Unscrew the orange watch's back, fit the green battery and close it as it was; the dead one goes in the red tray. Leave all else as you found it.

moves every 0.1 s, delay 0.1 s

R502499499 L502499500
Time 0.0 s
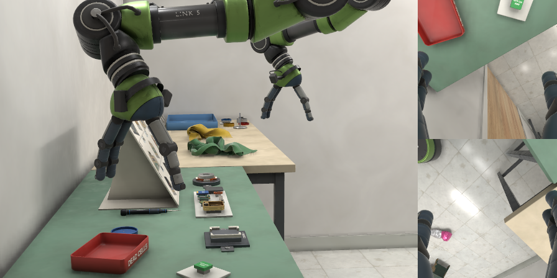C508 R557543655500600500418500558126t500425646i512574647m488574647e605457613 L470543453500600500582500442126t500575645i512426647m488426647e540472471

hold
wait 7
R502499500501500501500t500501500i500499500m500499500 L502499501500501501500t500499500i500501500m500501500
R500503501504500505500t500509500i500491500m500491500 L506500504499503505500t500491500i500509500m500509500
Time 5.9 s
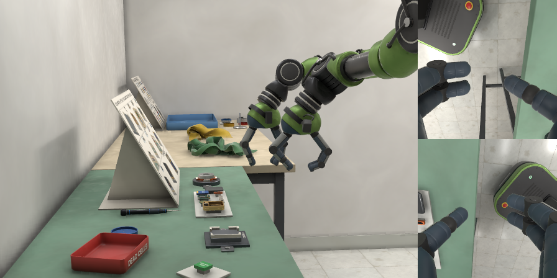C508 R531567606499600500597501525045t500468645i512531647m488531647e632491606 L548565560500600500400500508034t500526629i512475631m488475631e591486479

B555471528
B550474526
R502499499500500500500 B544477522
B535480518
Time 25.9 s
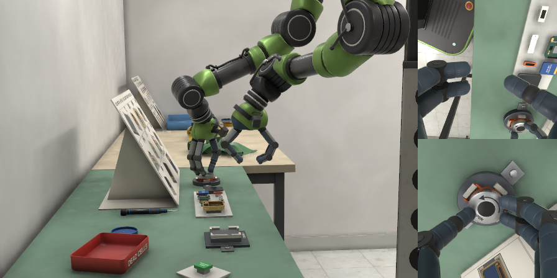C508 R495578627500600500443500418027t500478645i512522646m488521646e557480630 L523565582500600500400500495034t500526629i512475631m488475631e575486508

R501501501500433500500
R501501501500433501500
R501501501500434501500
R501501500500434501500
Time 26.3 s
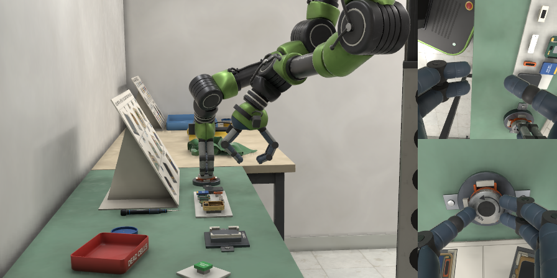C508 R495578627501600500517499401027t500478645i512522646m488522646e572486631 L523565582500600500400500495034t500526629i512475631m488475631e575486508

R501501500500433501500
R501501500500437501500
R501501501500443501500
R501501501500455501500
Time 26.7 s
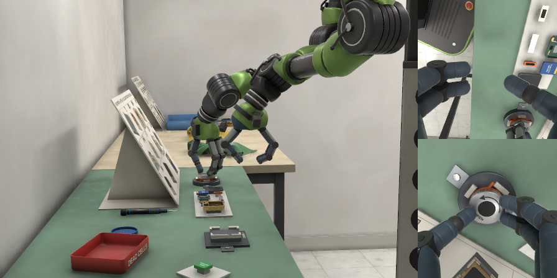C508 R495578627501600500580499440027t500478645i512522646m488522646e585490635 L523565582500600500400500495034t500526629i512475631m488475631e575486508

R501501501500467501500
R500501500500480501500
R500501500500490501500
hold
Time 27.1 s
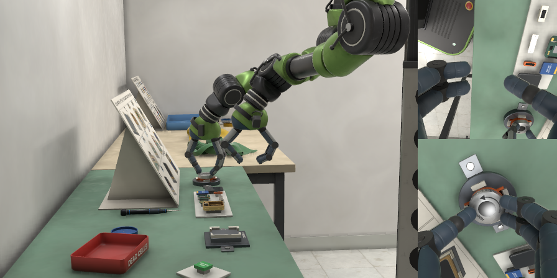C508 R495578628500600501596500472027t500478645i512522646m488522647e591491637 L523565582500600500400500495034t500526629i512475631m488475631e575486508

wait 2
R501500500t500504498m500494498
Rt500500499i500498499m500498499
Rt500493501i500505500m500505500
Rt500489501i500509500m500509500
Ri500509501m500510501
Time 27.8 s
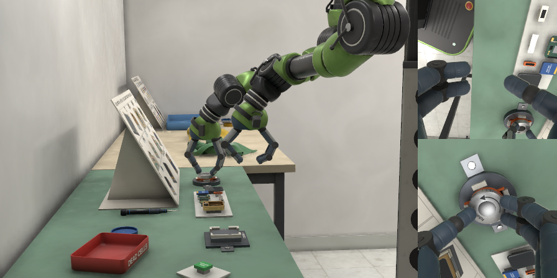C508 R495578627500600500597500474028t500478644i512523646m488523646e591491637 L523565582500600500400500495034t500526629i512475631m488475631e575486508

Rm500506500
R501500500
R501501500
R501503501500500499500
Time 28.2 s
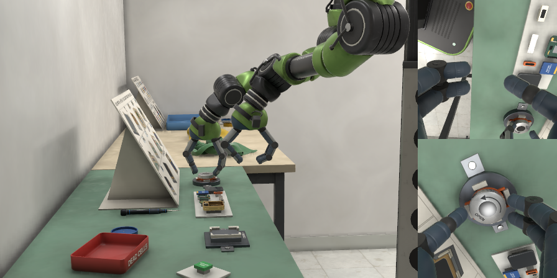C508 R495578628500600500597500474046t500468645i512531647m488531647e591491637 L523565582500600500400500495034t500526629i512475631m488475631e575486508

R500505501
R500505501
R500504500
hold
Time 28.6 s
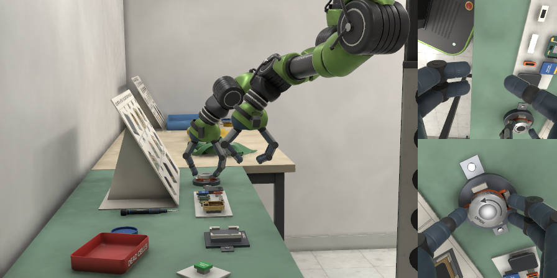C508 R495579628501600500597499474046t500468645i512531647m488531646e590491637 L523565582500600500400500495034t500526629i512475631m488475631e575486508

R501500500499500500500
hold
hold
hold
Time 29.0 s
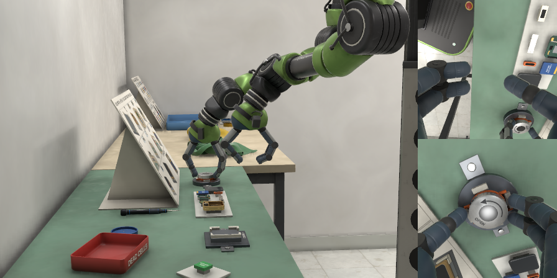C508 R495580628501600500597499474047t500468645i512532647m488531646e590491637 L523565582500600500400500495034t500526629i512475631m488475631e575486508

Rt500503500i500495499m500496500
R501500500t500504500m500495500
Rt500504500i500495500
Rt500504500i500496500m500495500
Rt500501500i500499500m500499500
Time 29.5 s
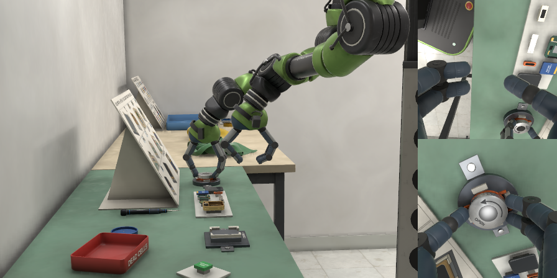C508 R495580628501600500597499474040t500470645i512528647m488528647e590491637 L523565582500600500400500495034t500526629i512475631m488475631e575486508

Rt500504499i500497499m500496499
Rt500508498i500495498m500494498
Ri500494499
R501497499t500509498i500494499m500493499
R501494499
R501489500
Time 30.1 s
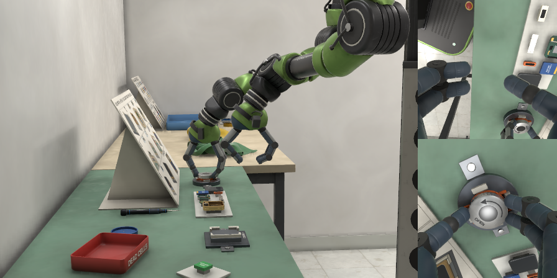C508 R495580628501600500597499474039t500471645i512527646m488528646e590491637 L523565582500600500400500495034t500526629i512475631m488475631e575486508

R501486500
R501485500
R501488500
R501492500
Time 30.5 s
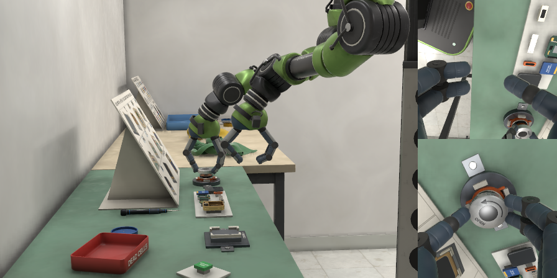C508 R495576628501600500597499474038t500472645i512527646m488528647e591491637 L523565582500600500400500495034t500526629i512475631m488475631e575486508

R501496500501500499500
hold
hold
hold
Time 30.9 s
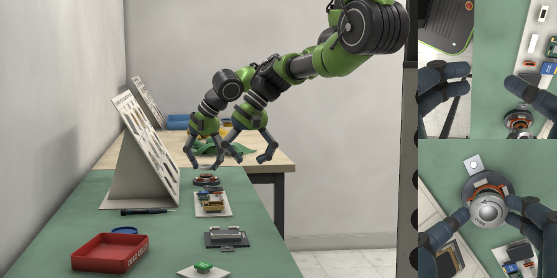C508 R495574628502600500597498474038t500472645i512527646m488528647e592491637 L523565582500600500400500495034t500526629i512475631m488475631e575486508

R501499506500502500500 L498501504
R502498514500505500500 L495502510
R502496529500510500500 L488504520
R501496543500515501500 L483506530
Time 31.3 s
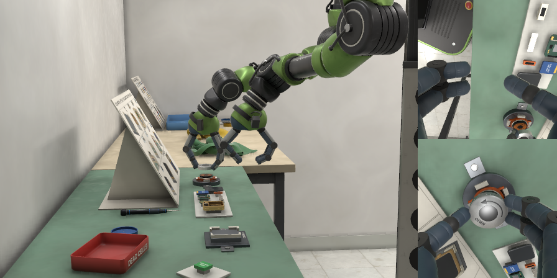C508 R495574629502600500596498472038t500472645i512527646m488528647e592491637 L522566583500600500400500495034t500526629i512475631m488475631e575487509

R501496557500520501500 L476509541
R500497567500524500500 L471511549
R501498572500526500500 L467511554
R501499573501526500500 L466511556
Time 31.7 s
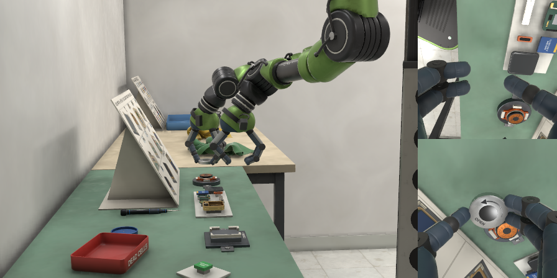C508 R495573646501600499588498453038t500472645i512527646m488528647e592491639 L515569595500600500400500495034t500526629i512475631m488475631e569490522

R502500567501524500500 L466511555
R501500559501522500500 L468510554501499500500
R501500544501517500500 L471509548
R501501530501511500500 L475508541
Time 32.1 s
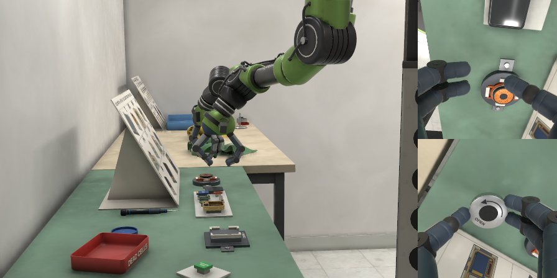C508 R495573670501600498571498430038t500472645i512527646m488528647e588490641 L503573615500600499400500495034t500526629i512475631m488475631e559491543

R501500516501506500500 L482507529
L488505519
L495503509500500501500
hold
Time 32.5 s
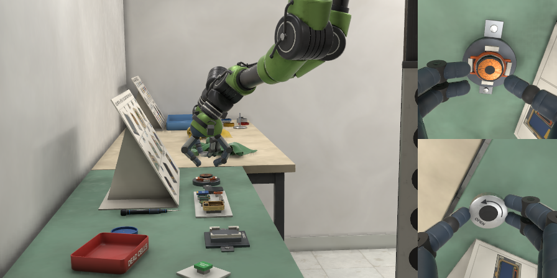C508 R495574678501600499563498423038t500472645i512527646m488528647e585490643 L496576627501600500400501495034t500526629i512475631m488475631e551488557

hold
L500499500
hold
hold
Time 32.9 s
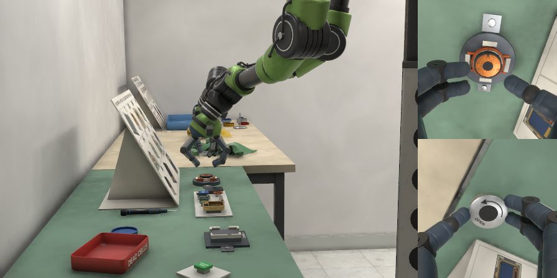C508 R496573678501600499563498422038t500472645i512527646m488528647e585490643 L495576628500600500400500494034t500526629i512475631m488475631e551488558

hold
hold
R500499499 L501499498
hold
hold
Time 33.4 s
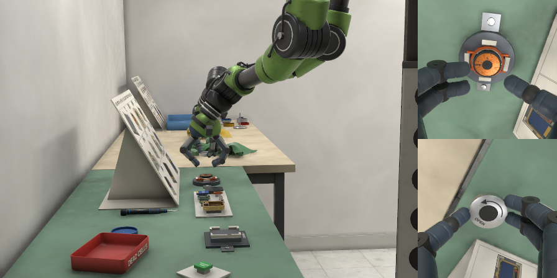C508 R495573678501600499563498423038t500472645i512527646m488528647e585490643 L495576628500600500400500494034t500526629i512475631m488475631e551488558

hold
L501502499
L501505499
L501509499
L500512498
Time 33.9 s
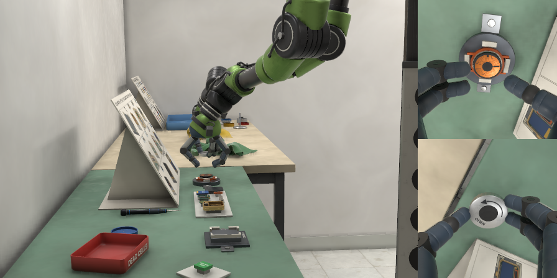C508 R495573678501600499563498423038t500472645i512527646m488528647e585490643 L495577628500600500400500494034t500526629i512475631m488475631e550488558

L500514498
L500513498
L501509499
L501505500501500500500
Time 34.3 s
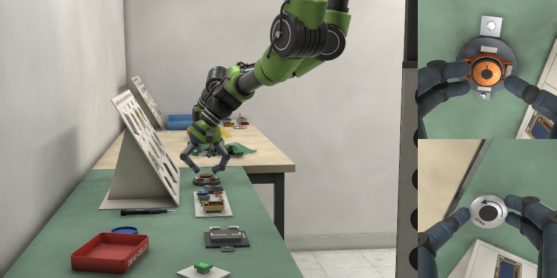C508 R495573678501600499563498423038t500472645i512527646m488528647e585490643 L495581627500600500400500495034t500526629i512475631m488475631e549487560

hold
hold
hold
Lt500496500i500504500m500504500
Lt500495500i500505500m500505500
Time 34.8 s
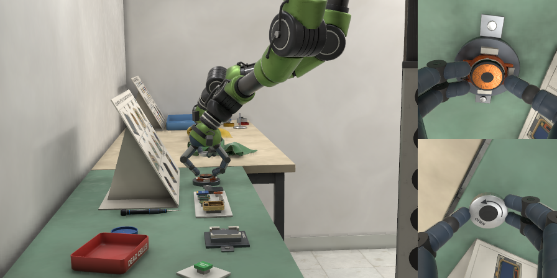C508 R495573678501600499563498423038t500472645i512527646m488528647e585490643 L495583627500600500400500495034t500526629i512475631m488475631e549487561

Li500505500m500505500
Lt500495500i500505500m500505500
Lt500495500i500501500m500501500
hold
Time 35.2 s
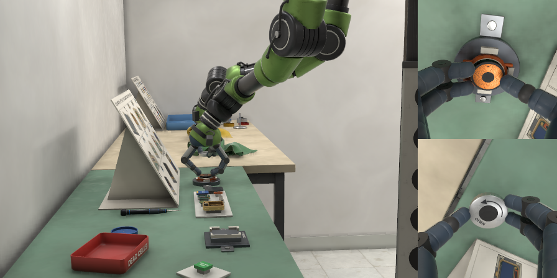C508 R495573678501600499563498423038t500472645i512527646m488528647e585490643 L495583627500600500400500495025t500521629i512479631m488479631e549487561

Lt500499499i500502499m500502499
R500499499 Lt500498498i500504498m500504498
Lt500498498
hold
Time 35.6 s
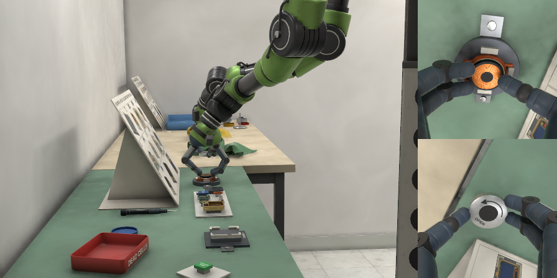C508 R495573678501600499563498423038t500472645i512527646m488528647e585490643 L495583627500600500400500495023t500520629i512479631m488480631e549487561

Lt500496499
hold
R501499499
hold
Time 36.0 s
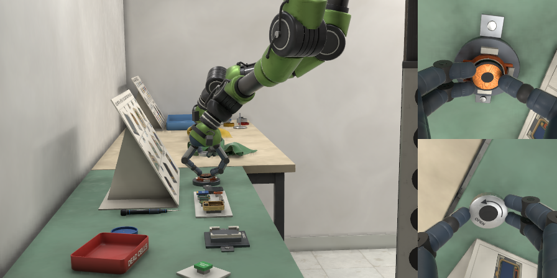C508 R495573678501600499563498423038t500472645i512527646m488528647e585490643 L495583627500600500400500495023t500520629i512480630m488480630e549487561

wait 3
L500498499
L500496499
L501491499
L501487499
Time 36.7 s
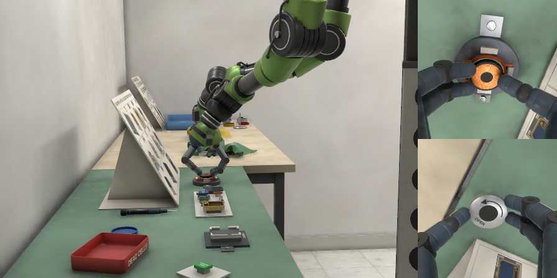C508 R495573678501600499563498423038t500472645i512527646m488528647e585490643 L495582627500600500400500495022t500519629i512480630m488480630e549487560

L501487499
L501490499
L501494498
L500496499
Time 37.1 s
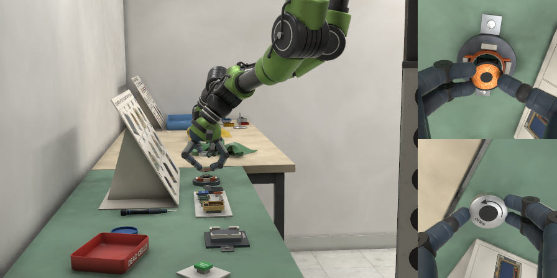C508 R495573678501600499563498423038t500472645i512527646m488528647e585490643 L495578627500600500400500495022t500519629i512480630m488480630e550488558

hold
Rt500507499i500493499m500492498
hold
hold
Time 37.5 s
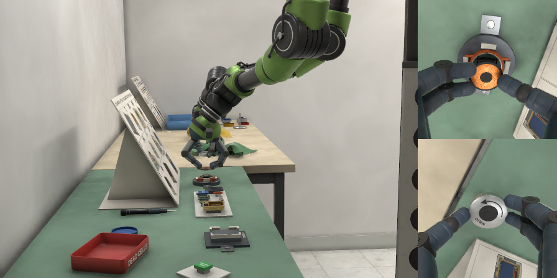C508 R495573678501600499563498423038t500472645i512527646m488528647e585490643 L495578627500600500400500495021t500519629i512480630m488480630e550488558

L502500495
L504501489
L507502479
L509503470
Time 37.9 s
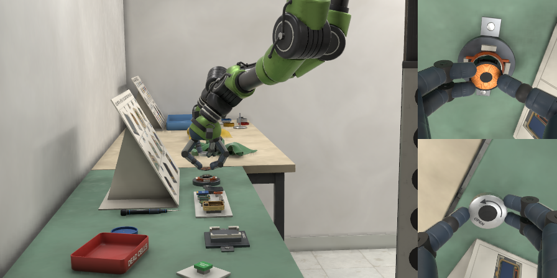C508 R495573678501600499563498423038t500471645i512527647m488527646e585490643 L495578626500600500400500495021t500519629i512481630m488481630e551488557

L511508462
L512512459
L511517463
L509519471
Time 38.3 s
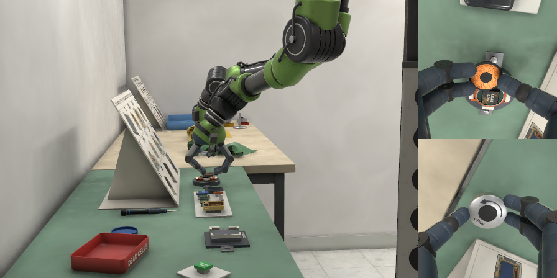C508 R495573678501600499563498423038t500471645i512527647m488527646e585490643 L498580615500600500400500495021t500519629i512481630m488481630e556490547

L506518482
L504515490
L501509496
L501505498
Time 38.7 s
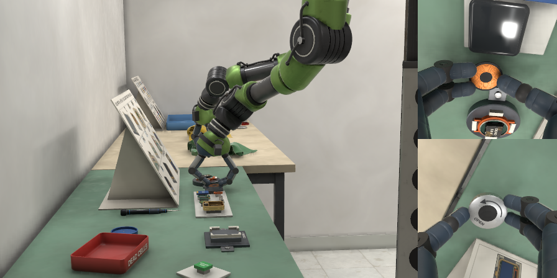C508 R495573678501600499563498423038t500471645i512527647m488527646e585490643 L500586607500600500400500495021t500519629i512481630m488481630e558491543

L500502499
hold
hold
hold
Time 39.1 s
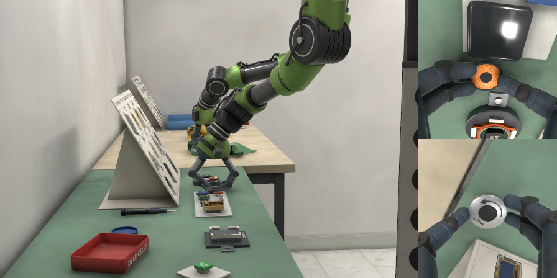C508 R495573678501600499563498423038t500471645i512527647m488527646e585490643 L500588607500600500400500495021t500519629i512481630m488481630e558491543

Lt500498499
Lt500502499i500499500m500499500
Lt500506500i500496500m500496500
Lt500507501i500495501m500495501
Li500495501m500495501
Li500496501m500496501
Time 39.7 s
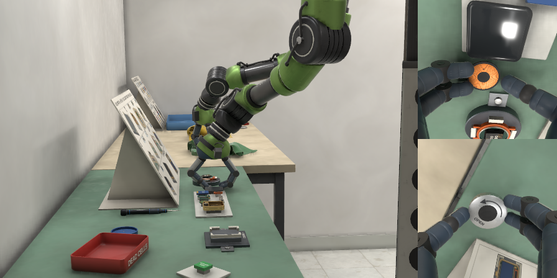C508 R495573678501600499563498423038t500471645i512527647m488527646e585490643 L500588607500600500400500495029t500524629i512477630m488477630e558491543

Lt500501500i500497500m500497500
Li500497500
L501499499m500498500
L501498499
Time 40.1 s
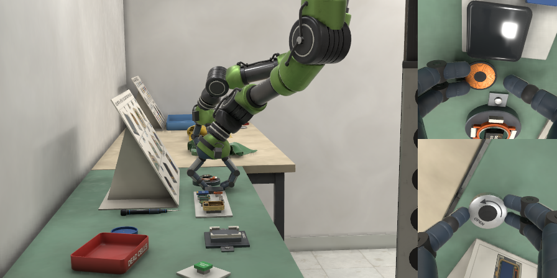C508 R495573678501600499563498423038t500471645i512527647m488527646e585490643 L500588607500600500400500495034t500526630i512474630m488474631e558491543

L501495501
L500490503i500500501m500500501
L499484509i500501500m500501500
L497480516
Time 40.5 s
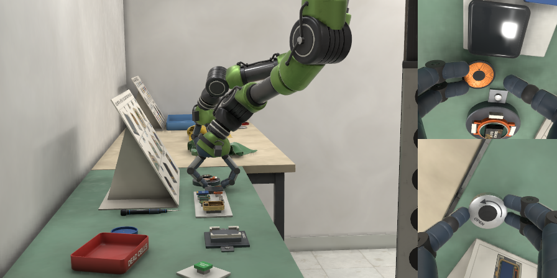C508 R495573678501600499563498423038t500471645i512527647m488527646e585490643 L500586607500600500400500495035t500526630i512473631m488473631e558491543

L495478525m500502500
L492480533i500501500
L492484537i500501500
L492489537
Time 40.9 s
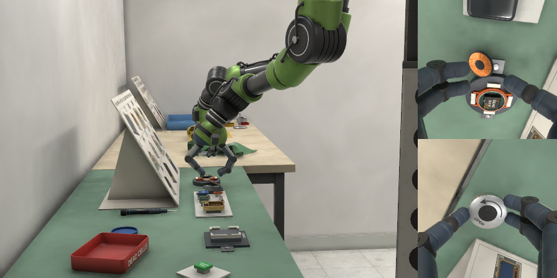C508 R495573678501600499563498423038t500471645i512527647m488527646e585490643 L498579616500600500400500495034t500526630i512475631m488475631e556490546

L494492531
L495495522
L497496513
hold
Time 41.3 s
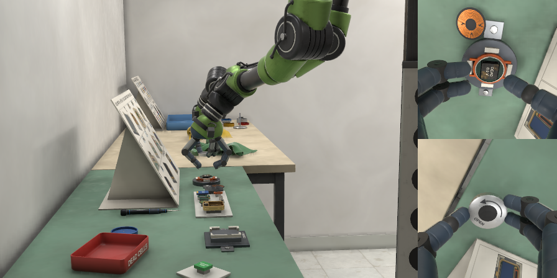C508 R495573678501600499563498423038t500471645i512527647m488527646e585490643 L496577626500600500400500495033t500526630i512475631m488475631e552488556

hold
hold
L501500499t500496500i500504500m500505500
L500501499t500495500i500505500
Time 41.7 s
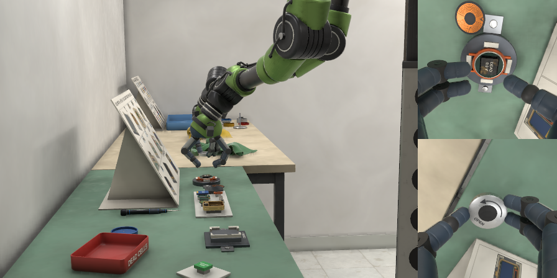C508 R495573678501600499563498423038t500471645i512527647m488527646e585490643 L496576627500600500400500495033t500526630i512475631m488476631e551488557

L500503499t500495500i500505500m500505500
L500504500t500496500i500505500m500504500
L501505500t500498499i500502499m500502499
L500505500t500498500i500502500m500502500
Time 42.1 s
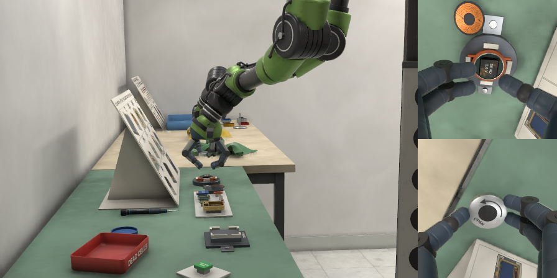C508 R495573678501600499563498423038t500471645i512527647m488527646e585490643 L496578627500600500400500495022t500520630i512481631m488481631e551488558

L500507500t500498499m500502499
L500509499t500500501i500500501m500501500
L501510499i500501500
L501510499
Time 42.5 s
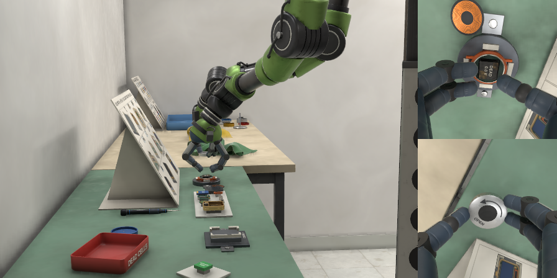C508 R495573678501600499563498423038t500471645i512527647m488527646e585490643 L495580628500600500400500495019t500519629i512482631m488483630e550487559

L501508499
L501505499t500499499
hold
L500500500
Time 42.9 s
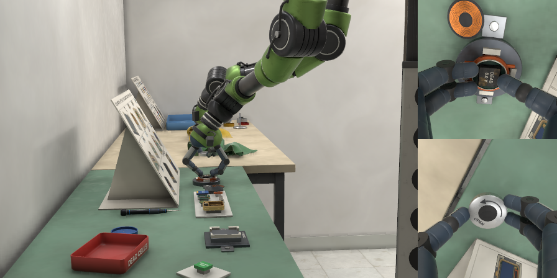C508 R495573678501600499563498423038t500471645i512527647m488527646e585490643 L496583627500600500400500494019t500519630i512482631m488483630e549487561

Rt500508498i500494498m500494499
hold
hold
Lt500496500i500504500m500504500
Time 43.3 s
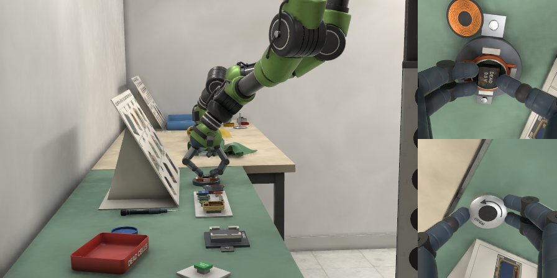C508 R495573678501600499563498423038t500471645i512527646m488527647e585490643 L495583628500600500400500495019t500518629i512482631m488483630e549487561

Li500505500m500505500
Lt500496500i500505500m500505500
Lt500500501i500501500m500501500
Lt500499499i500501499m500501499
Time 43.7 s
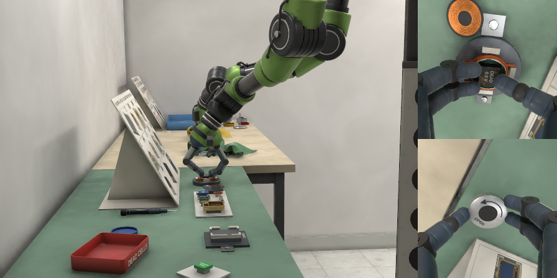C508 R495573678501600499563498423038t500471645i512527646m488527647e585490643 L495583628500600500400500495012t500515629i512486631m488486631e549487561

Lt500497498i500502498m500502498
Lt500496497i500503498m500503498
L501500499
Lt500495498i500504498m500504498
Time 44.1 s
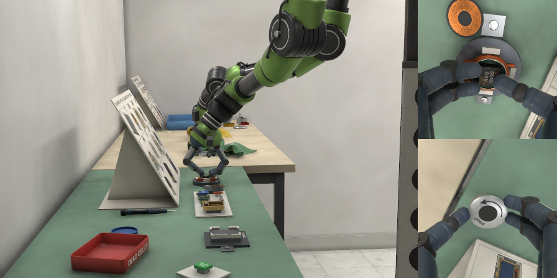C508 R495573678501600499563498423038t500471645i512527646m488527647e585490643 L495583628500600500400500495012t500515628i512485631m488485631e549487561

hold
hold
hold
hold
